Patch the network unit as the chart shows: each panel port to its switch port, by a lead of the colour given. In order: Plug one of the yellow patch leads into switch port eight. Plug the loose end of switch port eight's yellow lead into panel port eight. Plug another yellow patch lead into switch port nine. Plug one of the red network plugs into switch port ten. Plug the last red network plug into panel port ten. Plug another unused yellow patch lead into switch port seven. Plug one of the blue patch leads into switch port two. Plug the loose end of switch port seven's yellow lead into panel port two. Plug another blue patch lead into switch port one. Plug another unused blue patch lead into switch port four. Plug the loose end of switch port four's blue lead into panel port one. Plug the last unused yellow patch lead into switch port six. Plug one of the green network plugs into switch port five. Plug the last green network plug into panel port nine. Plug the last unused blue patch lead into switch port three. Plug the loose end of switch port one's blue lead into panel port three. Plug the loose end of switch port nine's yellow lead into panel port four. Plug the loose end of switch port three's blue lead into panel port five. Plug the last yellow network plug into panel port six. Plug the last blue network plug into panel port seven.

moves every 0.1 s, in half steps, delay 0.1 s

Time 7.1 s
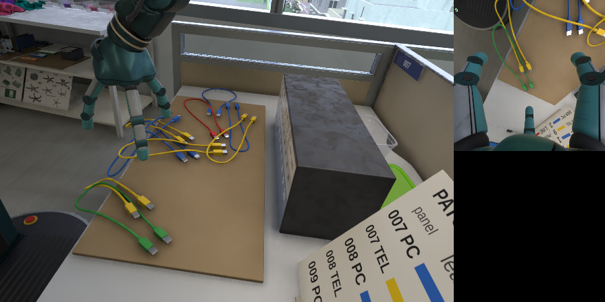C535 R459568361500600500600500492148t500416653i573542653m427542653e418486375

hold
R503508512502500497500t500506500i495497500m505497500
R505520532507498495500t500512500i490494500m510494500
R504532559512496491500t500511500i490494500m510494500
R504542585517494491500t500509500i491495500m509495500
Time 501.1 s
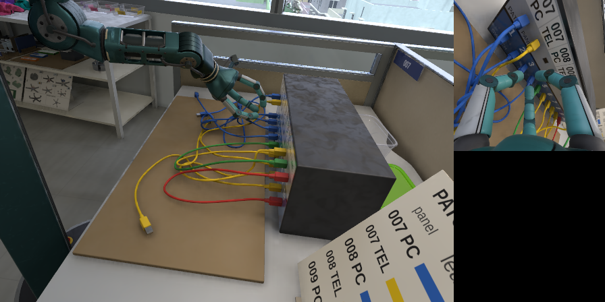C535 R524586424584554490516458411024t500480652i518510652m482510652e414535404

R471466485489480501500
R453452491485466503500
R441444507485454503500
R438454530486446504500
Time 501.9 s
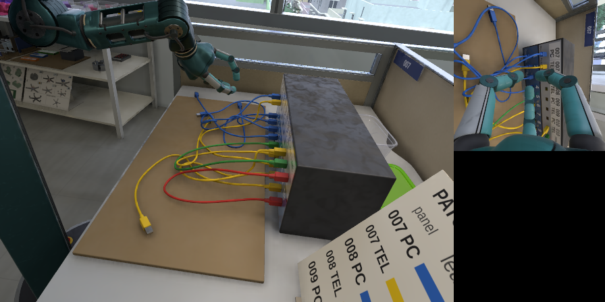C535 R504573435575559530564448443024t500480652i518510652m482510652e406534404

R456524582493442512500
R457532583492444514500
R460538583490444515500
R461540581492444517500
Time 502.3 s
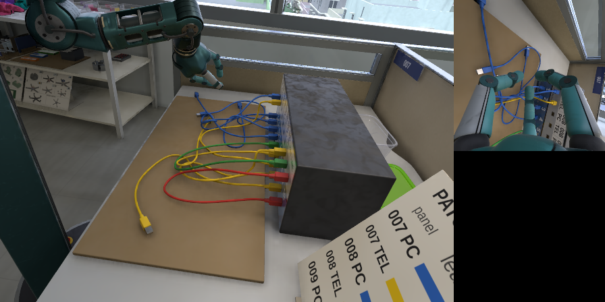C535 R493578453552568553585452478024t500480652i518510652m482510652e413535403

R461540581491446518500
R458542582489446517500
R458540582488446516500
R462532567489456514500
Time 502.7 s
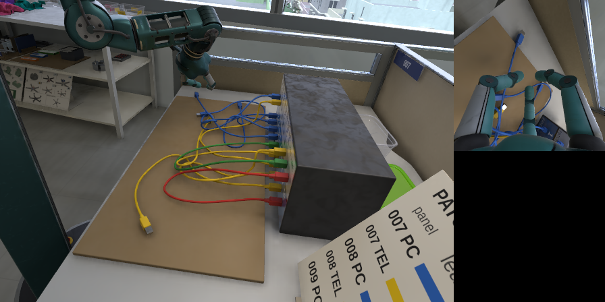C535 R483588471519576562591463517024t500480652i518510652m482510652e427535408

R470524550491468511500
R481514531495478506500
R489506517498488503500
R495502506
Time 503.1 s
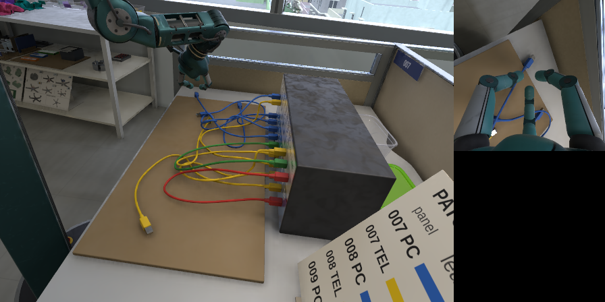C535 R477592481501581559587470539024t500480652i518510652m482510652e437533416

R499500502499498502500
hold
hold
hold
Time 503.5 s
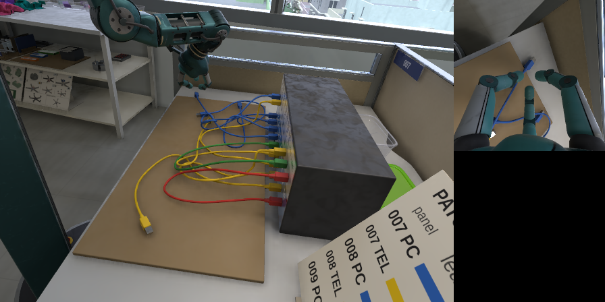C535 R477592481500581559587471540024t500480652i518510652m482510652e439533417

R503512515495494506500
R508524532492486514500
R512528540491484518500
R510530539491484518500
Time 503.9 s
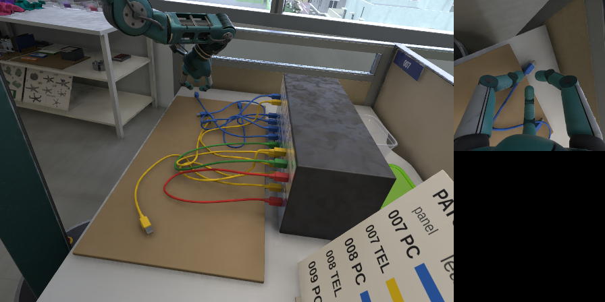C535 R478596485491583555586478547024t500480652i518510652m482510652e444530422

R502532530494490511500
R496534518
R493534509497500500500
R497526508
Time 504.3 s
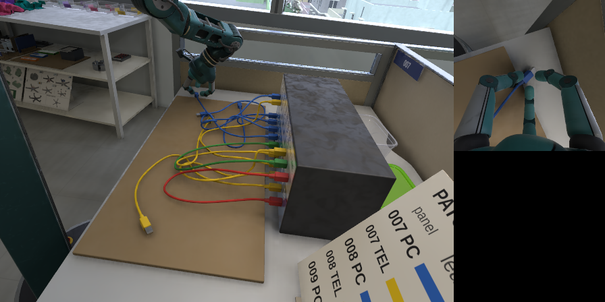C535 R478603491482584552584486552024t500480652i518510652m482510652e456522433

R499514504
R502506501500500500500
hold
Rt500504500i496498500m503498501
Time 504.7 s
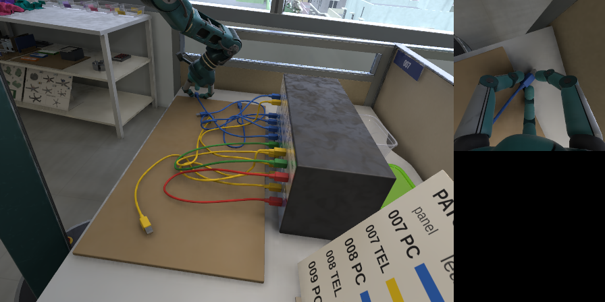C535 R477606492482584551584486553024t500480652i518510652m483510652e460519437

hold
Rt500504500i496498500
Rt500504500i496498500m505497500
Rt500499500i496498500m501500500
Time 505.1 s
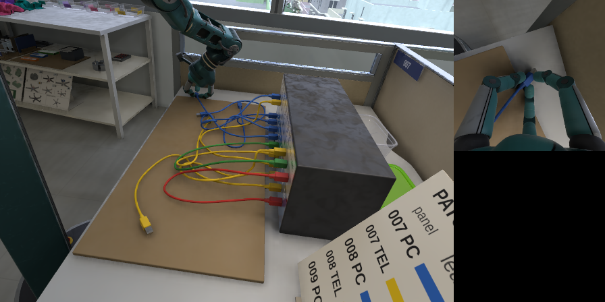C535 R478606492482584551584486553017t500484652i514508652m485509653e460519437

Ri496498500
Ri496497500
Ri496497500
Ri495497500
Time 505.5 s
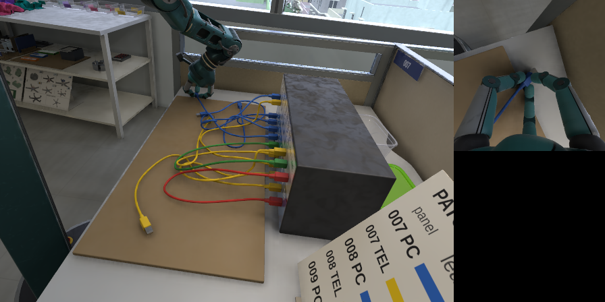C535 R478606492482584551584486553014t500483652i510506653m485509653e460519437

Ri495497499
Rt500504498i494497496m506496497
Rt500506498i493496495m508495496
Rt500505498
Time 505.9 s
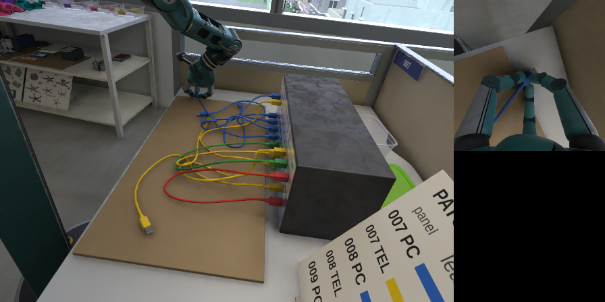C535 R477606492482584551584486553011t500484652i508505653m486508653e460519437

Ri493496496m508495496
R498504499t500506498i492496496m509495496
Rt500507497i492495495m510494495
Ri491495494m511494494
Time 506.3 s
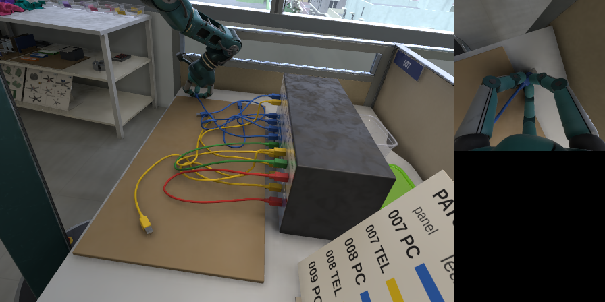C535 R477606492482584551584486553009t500484652i507504652m487508652e460519437

Rt500508496i490494494m512493493
Rt500509495i489494493
Rt500510495i488493493m513492492
Ri487492492m514492492
R500502497
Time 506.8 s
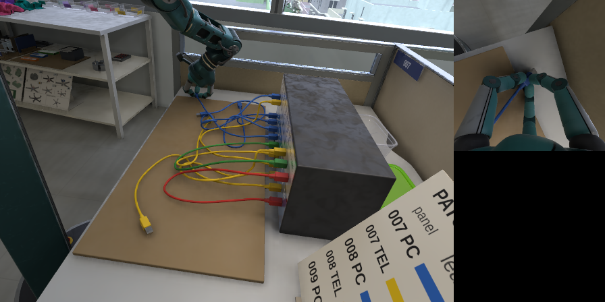C535 R477606492482584552584486552009t500485651i507504651m487507652e460519437

R500496500
R500494500
R500490500t500511495i490494494m515491491
R502488501i492495495
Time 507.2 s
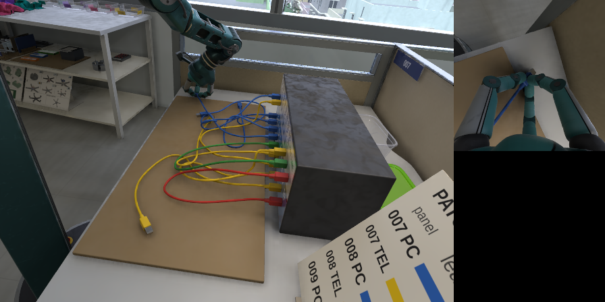C535 R477605492482584551584486553006t500485652i504502650m487507652e459520436

R503486502t500508496i499499499m510493494
R502486501i501500500m510493494
R502482501m510493494
R500478500m510492494
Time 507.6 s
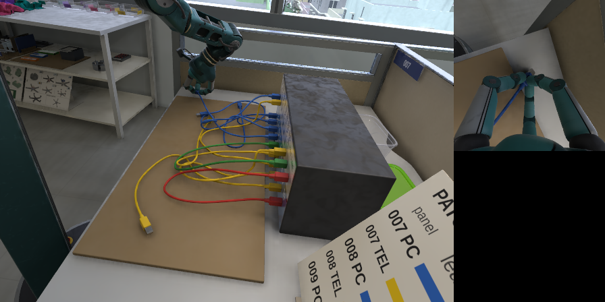C535 R478602492482584551584486553006t500484652i503502649m487507652e458521435

R501472498503502500500m510492494
R502468491507506498500m510492494
R505466481512510494500m510492494
R507466465519516489500t500509496i499499500m511491493
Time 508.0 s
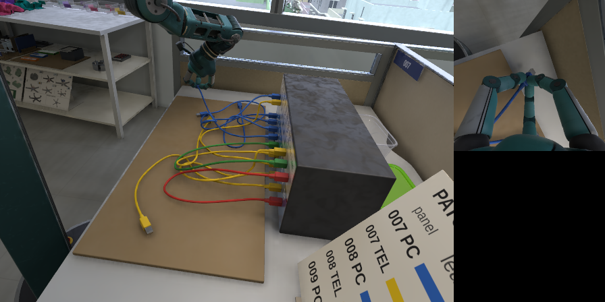C535 R478596491484583554585484550006t500484652i503502650m487507652e454524431

R511464447525526484500t500510495i498498500m512490492
R512458433526538483500t500511494i497498499m513489491
R518454422520548485500t499512494i497497498m514488490
R523454419513552490500m514488490
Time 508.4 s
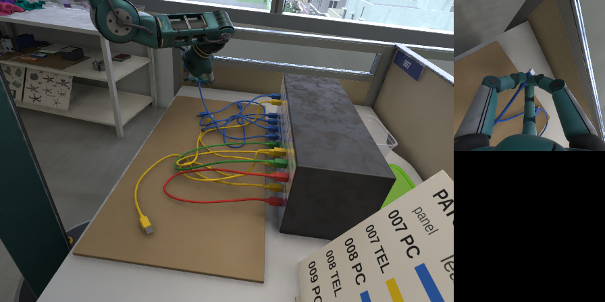C535 R482587479507573568591468526005t500485651i503502650m488507652e439533415

R526456421507556495500i497498498m514488490
R529460424501558498500t499512494i498498499m513488491
R532464424500558500500t499512494m513487490
R534472425498558499500t499512494i498498499m513487490
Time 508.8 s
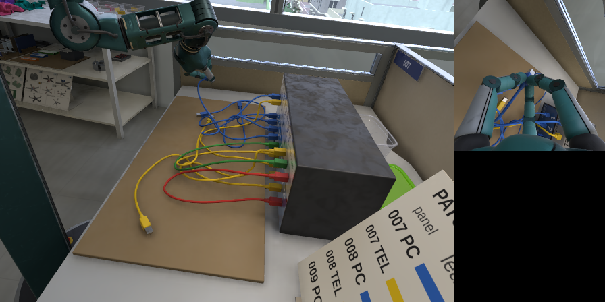C535 R488577463536570562592464487005t500485651i503502650m488507652e423536406

R535480426500558497500t499512494i498498499m513487490
R535486426501558498500t499512494i498498499m513487491
R538490426500556500500t499512494i498498499m513487491
R541492428498556499500t499512494m513487491
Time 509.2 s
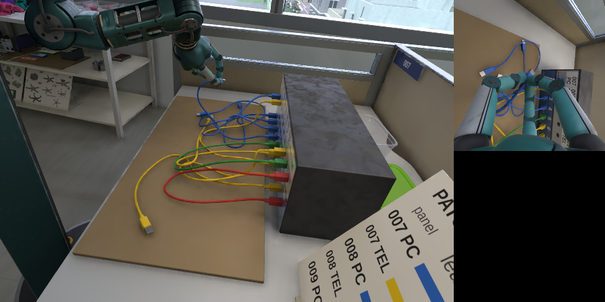C535 R497573446558570541579464450005t500485651i503502650m488507652e413535404

R548494433498558499500t499510495i500499500m511488492
R553498440500558497500t499511494i499499499m513487490
R558504446500556497500t499513493i499498499m514486490
R572508455500552500500t499513493i498498499m514486490
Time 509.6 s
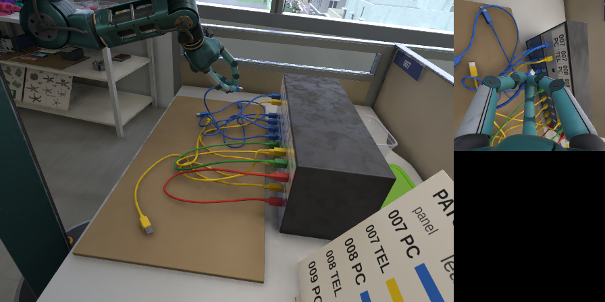C535 R508572431571570513551463422005t500485651i503502650m488507652e411535404

R592508468500546500500t499512494i498498499m513486490
R591516478500534500500t499512494i498498499m513486490
R570530489500518500500t499512494i499499499m513486490
R543534493t499512494i499499499m513486490
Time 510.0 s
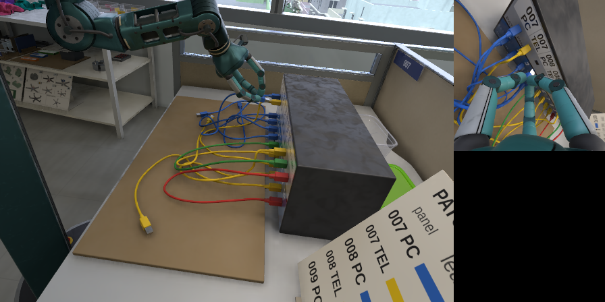C535 R526575424571570492526464410005t500485651i503502650m488507652e422536405

R521524499t499512494i499499499m513486490
R508512499t499512494i499499499m513486490
Rt499508496i501500500m508490494
R500502500t499508496m508490494
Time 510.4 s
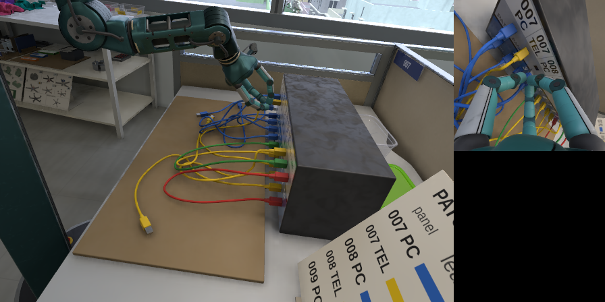C535 R530580424571570491525464410005t500485651i503502650m488507652e428535406

Rm509489493
Rt499509495m510489493
Rm509489493
Ri500499500m509489493
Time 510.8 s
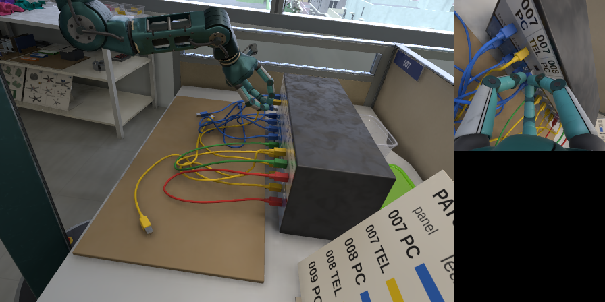C535 R530580424571570492525464410006t500485651i504502650m488507652e428535406

Rt499509496m509489493
R500500500500502497500t499509496m509489493
R501502498499502492500t499509496m509489493
R501504498497502488500m509489493
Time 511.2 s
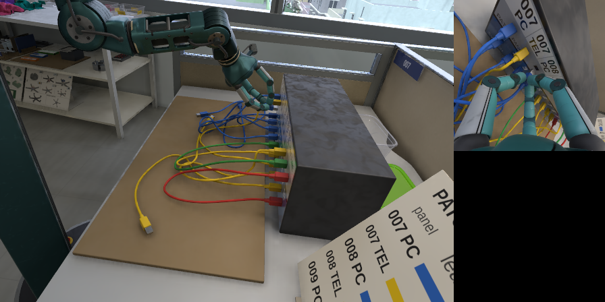C535 R530580424572569491523463410006t500484651i504502650m488507651e428535406

R500504500497500488500m509489493
R502504501499500489500m509489494
R503504500500502487500m509489494
R503504500499502489500m509489494
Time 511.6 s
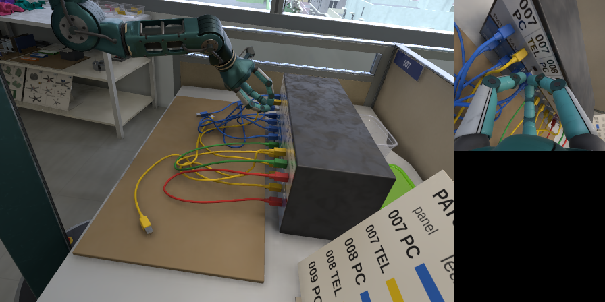C535 R531581423578562489519460410006t500484651i504502650m488507652e424535405

R506502499i500499500m509489493
R508500499i500499500m509489493
R511498499i500499500m509489493
R511500499i500499500m509489494
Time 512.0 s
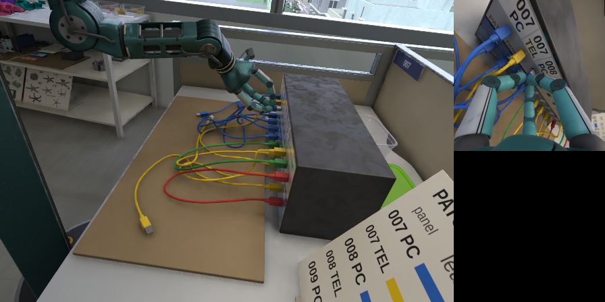C535 R532581423580558488517459411006t500484651i504502650m488507651e424535405

R510500497m509489494
R508500499t499510495i499499500m510489493
Rt499511494i499498499m511488492
Rt499512494i498498499m512487491
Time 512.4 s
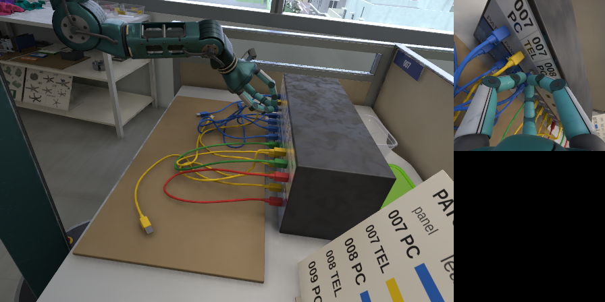C535 R533581423580559489517459410006t500485651i504502650m488507651e425535405

R507500498t499513494i497497499m513486491
Rt499512495i497497499m513486491
Rt499512494i497498499m512486491
R506500499t499512494m513486491
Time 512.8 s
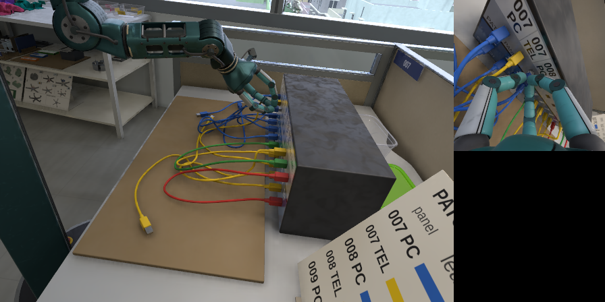C535 R534581423580559489517459410006t500485651i504502651m488507651e425535405

Rt499512494i498498498m513486490
Rt499512494m513486491
Rt499512494i498498499m513486491
Rt499515492i497497498m515484488
Rt499515492i496497498m515484488
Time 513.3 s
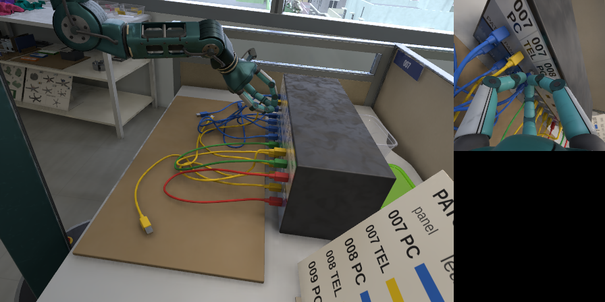C535 R534581423580559489517459410006t500485651i504502650m488507651e425535406

R507500498t499514492i496497498m515484488
R508500499t499514493i496497498m515484489
Rt499514493i496497498m515484489
Rt499514493i497497498m514484489
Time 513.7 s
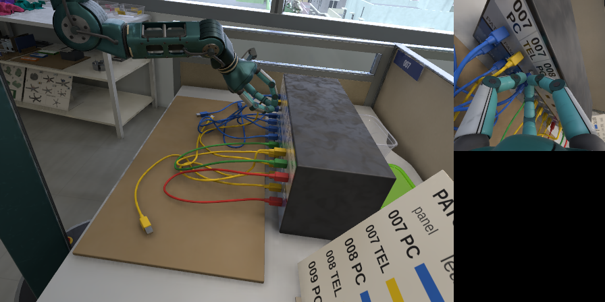C535 R534581423580559489517459410006t500485651i504502651m488507651e425535406

Rt499514492i497497497m515484488
Rt499514492i497497498m515484488
Rt499514492i497497498m514484489
R504500498t499514493i496497498m514484489
Rt499514493i497497498m514484489
Rt499514493i497497498m514483489
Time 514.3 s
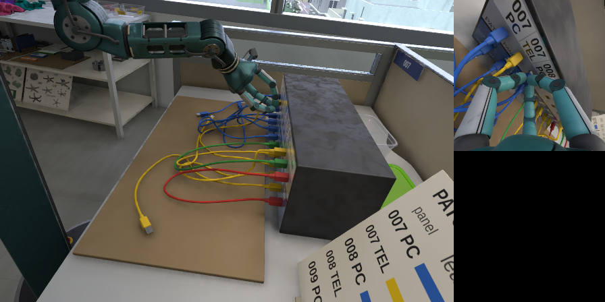C535 R534581423580559489517459410006t500485651i504502650m488507651e426535406

Rt499514493i497497498m514483489
Rt499514492i497497498m514483488
Rt499514492i497497498m514483488
Rt499510495i498498498m510490493
R500500500t500502499i499500500m502497499
R497502500t500499500i501500500m499500500
R493504502t500499500i502501500m499501500
R489506501500498500500t500498500i503501500m499501500
